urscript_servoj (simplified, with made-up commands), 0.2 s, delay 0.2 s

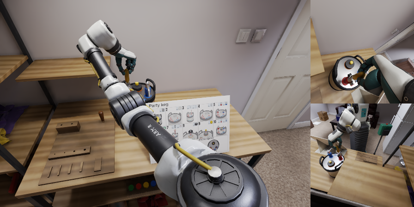R joints 70 25 49 -28 -107 65, 544 -561 350, 1 0 -100, -14 -99 0, 14, tips 15 32 124, 24 61 125, 6 62 126, -10 42 56, -22 42 51. Torso joints 366. Base. Head -56 38. Camera 55 -77 699, 42 -65 -63, -83 -56 2
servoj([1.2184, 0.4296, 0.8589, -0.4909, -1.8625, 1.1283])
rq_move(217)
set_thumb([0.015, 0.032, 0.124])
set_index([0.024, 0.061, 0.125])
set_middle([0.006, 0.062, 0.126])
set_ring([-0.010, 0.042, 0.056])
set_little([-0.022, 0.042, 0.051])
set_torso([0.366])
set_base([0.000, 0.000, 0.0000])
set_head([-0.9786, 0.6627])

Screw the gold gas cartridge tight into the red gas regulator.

servoj([1.2513, 0.4224, 0.7944, -0.5144, -1.8697, 1.1822])
rq_move(213)
set_thumb([0.015, 0.031, 0.124])
set_index([0.024, 0.063, 0.125])
set_middle([0.006, 0.064, 0.126])
set_ring([-0.009, 0.042, 0.056])
set_little([-0.021, 0.041, 0.052])
set_base([0.000, 0.000, 0.0003])
